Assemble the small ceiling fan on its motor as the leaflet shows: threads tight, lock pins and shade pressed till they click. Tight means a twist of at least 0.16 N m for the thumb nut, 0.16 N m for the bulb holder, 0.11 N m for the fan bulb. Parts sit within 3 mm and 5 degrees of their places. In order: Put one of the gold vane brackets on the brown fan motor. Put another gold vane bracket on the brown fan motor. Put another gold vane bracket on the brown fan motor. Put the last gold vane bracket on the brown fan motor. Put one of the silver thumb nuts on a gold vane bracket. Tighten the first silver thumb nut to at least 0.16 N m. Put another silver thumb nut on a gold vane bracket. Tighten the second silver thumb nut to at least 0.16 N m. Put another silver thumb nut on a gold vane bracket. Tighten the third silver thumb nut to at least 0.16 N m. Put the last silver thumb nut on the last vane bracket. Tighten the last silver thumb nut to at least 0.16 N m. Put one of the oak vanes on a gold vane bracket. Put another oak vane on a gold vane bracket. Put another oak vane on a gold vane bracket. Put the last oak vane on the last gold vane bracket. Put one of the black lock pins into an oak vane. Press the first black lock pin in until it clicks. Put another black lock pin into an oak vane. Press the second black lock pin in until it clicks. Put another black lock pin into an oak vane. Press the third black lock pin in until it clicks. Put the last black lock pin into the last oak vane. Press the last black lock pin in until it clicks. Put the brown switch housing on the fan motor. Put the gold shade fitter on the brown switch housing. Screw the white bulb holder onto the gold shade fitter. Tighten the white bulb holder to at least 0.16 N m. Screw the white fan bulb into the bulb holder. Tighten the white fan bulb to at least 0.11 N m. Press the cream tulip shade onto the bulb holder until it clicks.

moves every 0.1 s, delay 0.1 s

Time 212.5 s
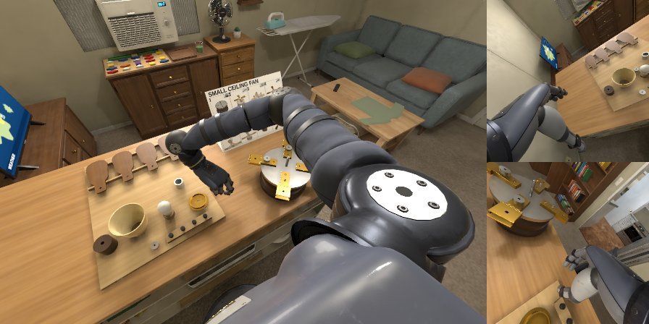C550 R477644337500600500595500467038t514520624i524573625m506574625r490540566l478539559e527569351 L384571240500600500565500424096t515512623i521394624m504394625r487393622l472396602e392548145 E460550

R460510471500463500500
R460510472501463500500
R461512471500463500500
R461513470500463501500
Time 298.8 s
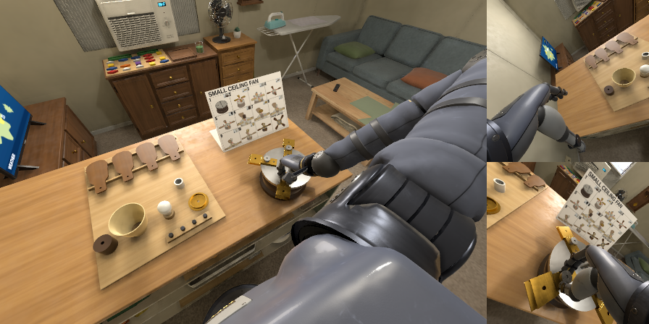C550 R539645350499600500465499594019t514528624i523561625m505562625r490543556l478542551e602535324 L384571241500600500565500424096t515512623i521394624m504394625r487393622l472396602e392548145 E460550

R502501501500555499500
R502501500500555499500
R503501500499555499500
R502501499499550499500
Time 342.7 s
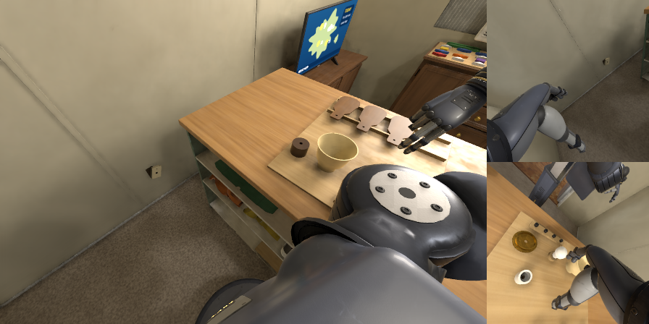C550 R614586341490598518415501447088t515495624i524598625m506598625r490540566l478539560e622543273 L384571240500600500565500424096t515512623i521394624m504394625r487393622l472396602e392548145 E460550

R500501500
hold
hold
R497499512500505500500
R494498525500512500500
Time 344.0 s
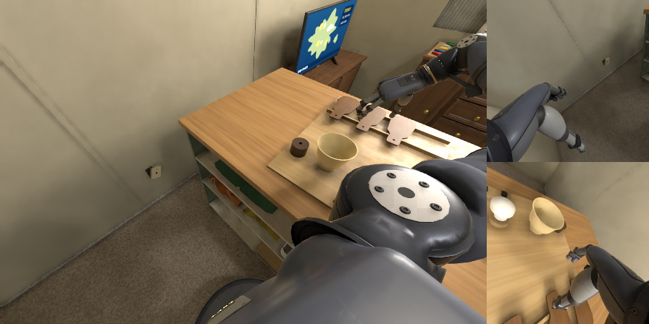C550 R608594381501598519400500507088t515495624i524598625m506598625r490540566l478539560e619546297 L384571240500600500565500424096t515512623i521394624m504394625r487393622l472396602e392548145 E460550

R494520556501524499500
R494520556501524500500
R494521555501524500500
R494523551501522499500
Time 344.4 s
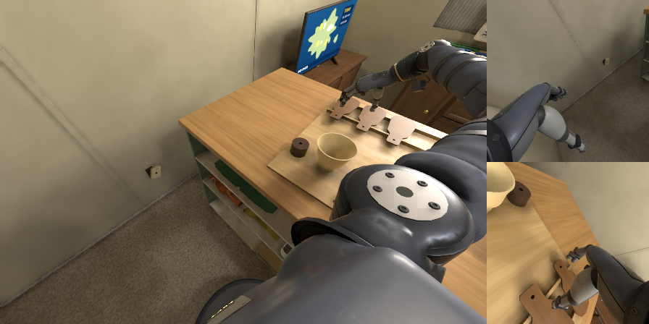C550 R605601405507598517409500542088t515495624i524598625m506598625r490540566l478539560e611549314 L384571240500600500565500424096t515512623i521394624m504394625r487393622l472396602e392548145 E460550

R495523539501517499500
R496520526501511499500
R499512512501506499500
hold
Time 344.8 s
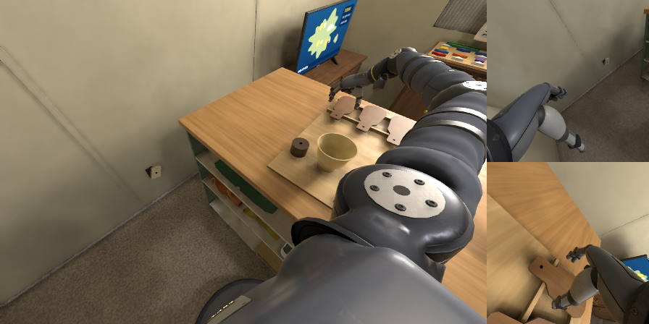C550 R603610422512598514423500564088t515495624i524598625m506598625r490540566l478539560e602553326 L384571240500600500565500424096t515512623i521394624m504394625r487393622l472396602e392548145 E460550

R501501500
R500501500500500500500
hold
R500501500
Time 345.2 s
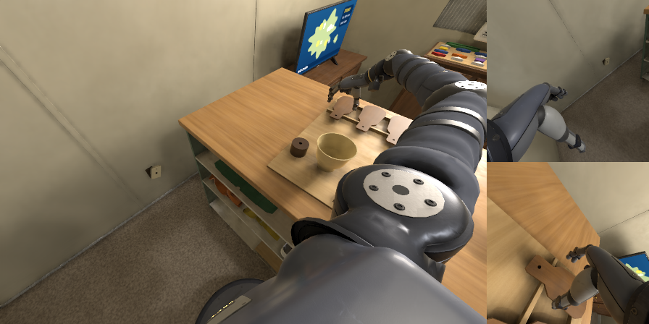C550 R603611423512598514424500565088t515495624i524598625m506598625r490540566l478539560e601553327 L384571240500600500565500424096t515512623i521394624m504394625r487393622l472396602e392548145 E460550

hold
hold
R505503500500501500500
R509507500500502500500
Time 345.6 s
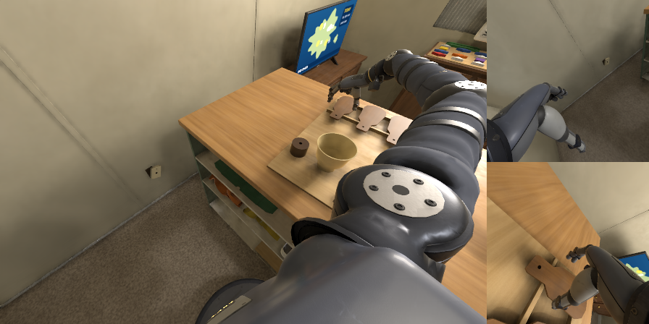C550 R603611423512598514424500565088t515495624i524598625m506598625r490540566l478539560e601553327 L384571240500600500565500424096t515512623i521394624m504394625r487393622l472396602e392548145 E460550

R507515500500502500500
R503520500
R501514500
hold
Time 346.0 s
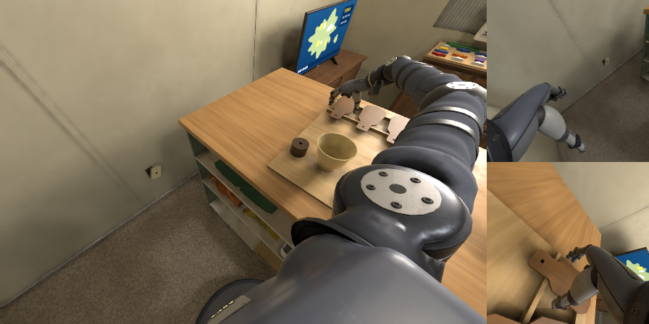C550 R606617423513598514426500567088t515495624i524598625m506598625r490540566l478539560e600554329 L384571240500600500565500424096t515512623i521394624m504394625r487393622l472396602e392548145 E460550

hold
Rt500504500i500496500m500496500
Rt500505500i500495500m500495500
Ri500495500m500495500
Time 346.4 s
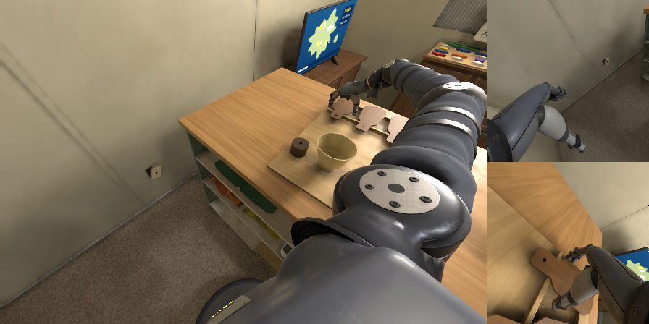C550 R606618423513598514426500567086t515496624i524597625m506598625r490540566l478539560e600554329 L384571240500600500565500424096t515512623i521394624m504394625r487393622l472396602e392548145 E460550

Rt500504500i500495500m500495500
Rt500505500i500495500m500495500
Ri500495500m500495500
Rt500501500i500495500m501500500
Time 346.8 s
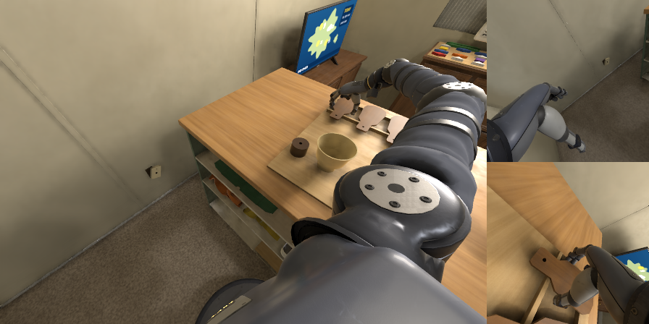C550 R606618423513598514426500567074t515502624i524590625m506591625r490540566l478539560e600554329 L384571240500600500565500424096t515512623i521394624m504394625r487393622l472396602e392548145 E460550

Rt500501500i500499500m500499500
Rt500514500i499495500m500494499r500500499l501500499
Rt501526499i499490500m500488499r500500497l501500497
Rt502533497i499485500m500485498
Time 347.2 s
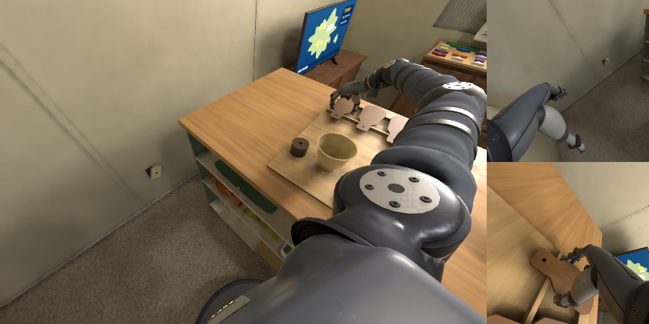C550 R606618423513598514426500567070t515503624i524588625m506590625r490540565l479539559e600554329 L384571240500600500565500424096t515512623i521394624m504394625r487393622l472396602e392548145 E460550

Rr500500497l501500497
Rt501532496i499483499m499483498r500500497l501500497
hold
Rr500500497l500500498
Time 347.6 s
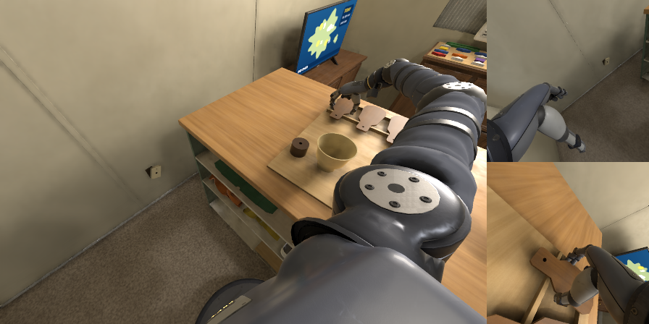C550 R606618423513598514426500567068t515505625i524587626m506589625r490540561l480539555e600554329 L384571240500600500565500424096t515512623i521394624m504394625r487393622l472396602e392548145 E460550

R500499500r500500497l500500498
R500486500
R499470500
R499455500r500501498l500501499
